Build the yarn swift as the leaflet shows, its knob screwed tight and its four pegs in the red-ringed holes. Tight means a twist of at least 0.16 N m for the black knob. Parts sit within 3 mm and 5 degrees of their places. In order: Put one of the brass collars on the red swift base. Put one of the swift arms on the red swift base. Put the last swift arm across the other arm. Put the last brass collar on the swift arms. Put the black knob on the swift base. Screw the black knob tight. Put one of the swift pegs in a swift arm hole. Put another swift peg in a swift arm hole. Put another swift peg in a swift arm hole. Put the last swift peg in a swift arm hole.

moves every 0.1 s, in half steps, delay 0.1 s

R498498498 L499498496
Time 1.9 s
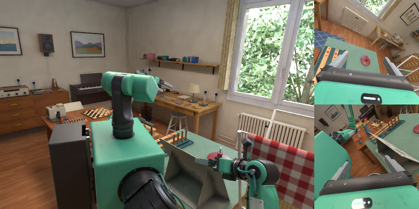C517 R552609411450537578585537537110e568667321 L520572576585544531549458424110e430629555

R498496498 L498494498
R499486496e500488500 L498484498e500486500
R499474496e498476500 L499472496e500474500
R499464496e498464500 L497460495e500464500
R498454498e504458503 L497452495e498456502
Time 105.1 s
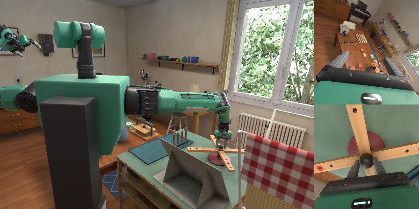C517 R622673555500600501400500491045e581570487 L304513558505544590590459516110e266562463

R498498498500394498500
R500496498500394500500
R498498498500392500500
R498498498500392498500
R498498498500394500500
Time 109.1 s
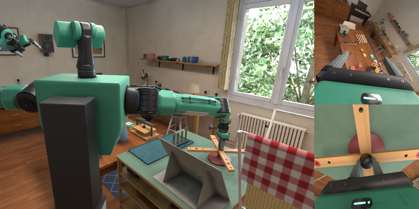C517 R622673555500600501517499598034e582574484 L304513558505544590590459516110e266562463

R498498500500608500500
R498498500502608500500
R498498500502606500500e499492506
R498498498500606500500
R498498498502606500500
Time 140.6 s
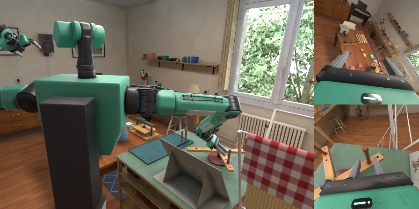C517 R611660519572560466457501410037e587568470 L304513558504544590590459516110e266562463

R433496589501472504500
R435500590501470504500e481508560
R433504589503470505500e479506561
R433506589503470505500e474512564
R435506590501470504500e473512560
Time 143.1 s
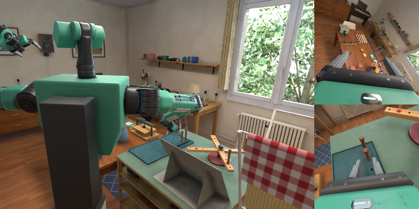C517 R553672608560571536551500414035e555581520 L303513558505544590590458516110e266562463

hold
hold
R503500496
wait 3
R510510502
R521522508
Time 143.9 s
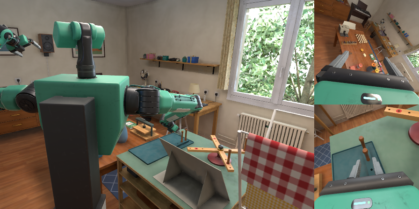C517 R554673609560571536551500414035e555581520 L303513558505544590590458516110e266562463

R526532511
R526534513e480518509
R521526510e479514513
R515518507
R511510504
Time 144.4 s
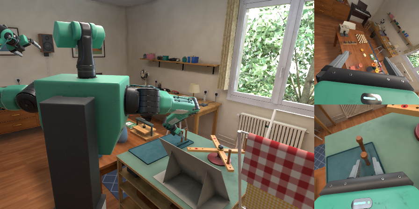C517 R560681612560571536551500414035e551586522 L303513558505544590590458516110e266562463

R506506501
hold
hold
R502498500500500500465
hold
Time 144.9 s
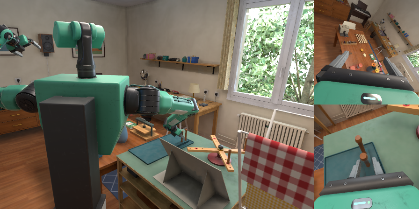C517 R561682612560571536551500414025e551587522 L303513558505544590590458516110e266562463

R500498498
hold
R503494496
R503474496
R503452496
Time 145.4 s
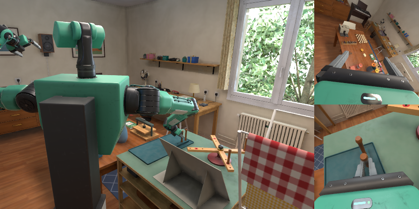C517 R561680612560571536551500414012e552585521 L303513558505544590590458516110e266562463

R513430496
R532418494
R559426488
R582444484
R596458485500498500500e539474462
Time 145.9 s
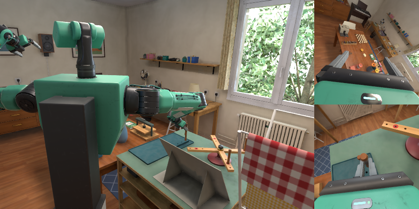C517 R573661610560571536551500414012e563575514 L303513558505544590590458516110e266562463

R600470486500494500500e535476464
R600476486502486500500e536480460
R600480486502476500500
R600484486500472500500
R596492485500474500500
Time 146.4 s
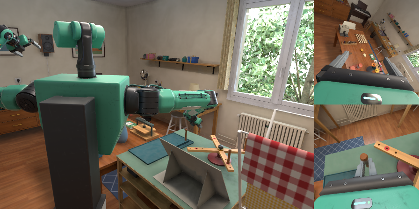C517 R601655607553571545565500424012e574570501 L303513558505544590590458516110e266562463

R579502488500478500500
R560508493500482500500
R536512494
R515514495502496500500
hold
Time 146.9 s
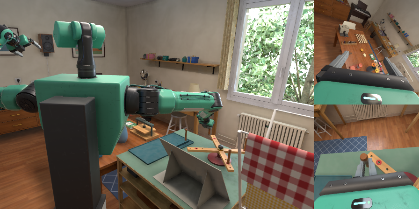C517 R615658605546571553574501433012e576571497 L304513558505544590590459516110e266562463

hold
R498498498
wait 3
R498498498
R496498497
hold
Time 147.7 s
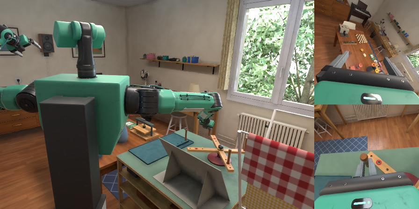C517 R615658605546571553574501433012e576572497 L303513558505544590590458516110e266562463

hold
hold
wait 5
R512498492
R525498484
R536500478e503494496
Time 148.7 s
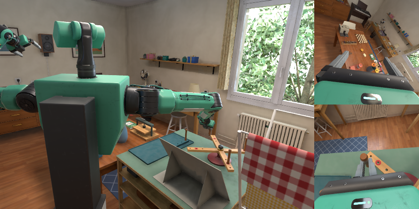C517 R618658604546571553574501433012e576572496 L303513558505544590590458516110e266562463

R541502477e503498496
R534502480
R526506482
R514508490
R503508494
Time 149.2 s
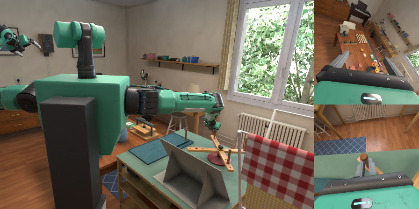C517 R626660599546571553575501433012e577572495 L304513558505544590590458516110e266562463

R498510498
R498512498
R498518498
R498524498
R498516498
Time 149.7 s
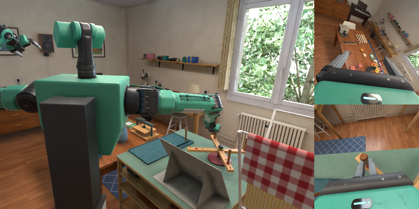C517 R626665599546571553575501433012e576575496 L303513558505544590590458516110e266562463

hold
R501498496498500500500
hold
hold
R498498498
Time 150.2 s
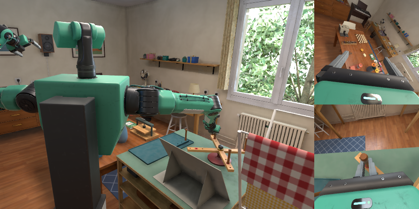C517 R626666599546571552575501433012e575576497 L303513558505544590590458516110e266562463

R498498498500500500525
hold
hold
hold
R497494495
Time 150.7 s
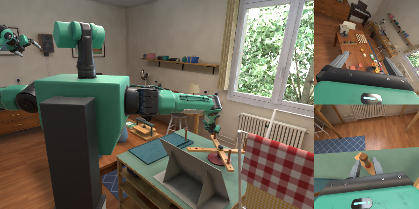C517 R626666599546571552575501433037e575576497 L303513558505544590590458516110e266562463

R488480486
R476468477
R455466480502494500500
R433474486502488500500e517478473
R414488503500482500500e506484487
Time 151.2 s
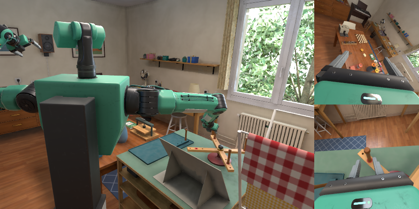C517 R616659596544571555577501437037e581570488 L304513558504543590590458516110e266562463

R402502515500478498500e499500504
R398510522500476498500e494506511
R402512523500476500500e491508517
R402514523502480500500e488512522
R404516525502484500500e482516531
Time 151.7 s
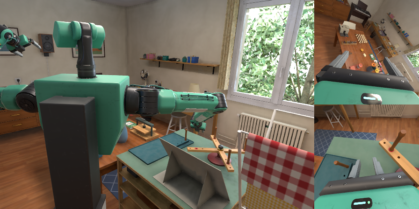C517 R589662602533570563589500454037e579571491 L303513558505544590590459516110e266562463

R408518528e477518538
R413522529e469522549
R428528530
R448526527
R470520521
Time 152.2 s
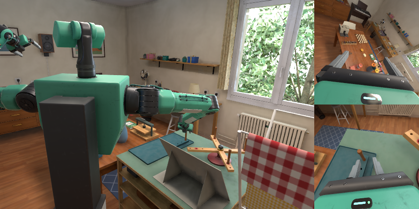C517 R568669610530570564590500457037e572577502 L303514558505544590590458516110e266562463

R488514512500498500500
R499510508
R501506504
hold
hold
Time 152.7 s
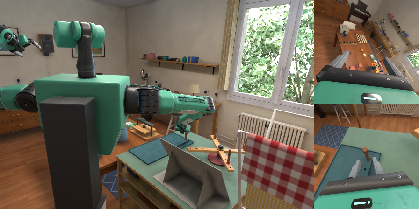C517 R566672613530570565591500458037e569579505 L303513558505544590590458516110e266562463

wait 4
R503498496
hold
hold
R502500500
R507510507
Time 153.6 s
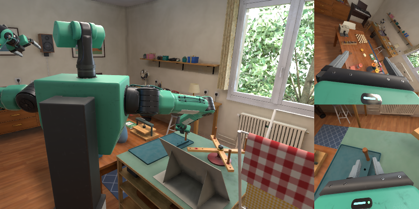C517 R567672613530570565591500458037e569579504 L303513558505544590590458516110e266562463

R511520518
R512530524
R513532527
R510526522
R506518513
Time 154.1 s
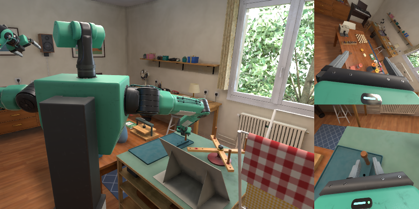C517 R570680620530570564591500458037e563585510 L303513558505544590590458516110e266562463

R505510507
R504506503e487502514
hold
hold
hold
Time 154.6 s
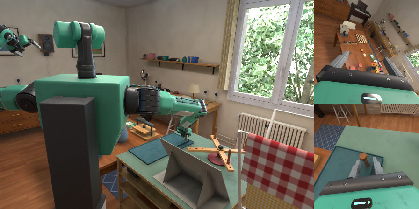C517 R571682621530570565591500458037e561586512 L303513558505544590590458516110e266562463

R500498498500500500462
hold
hold
hold
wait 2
R500486498
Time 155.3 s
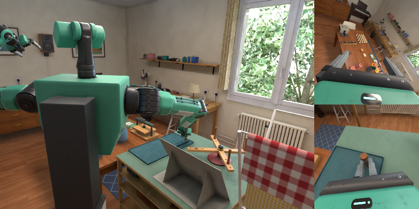C517 R570682621530570564591500458012e561586512 L303513558505544590590458516110e266562463

R500464498
R502442488500504500500
R505432474500512500500
R506436456500520500500e534462470
R507450438500528500500e533470465
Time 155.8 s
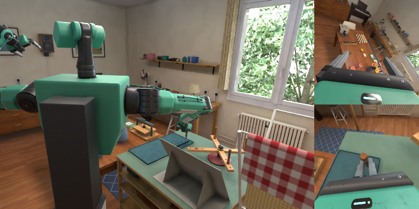C517 R571668616535570562587500450012e569577507 L303513558505544590590458516110e266562463

R507462426500534502500e528480467
R508470424500536500500e521488471
R508476424500538500500e516490477
R508478424500538500500
R508480422500536500500
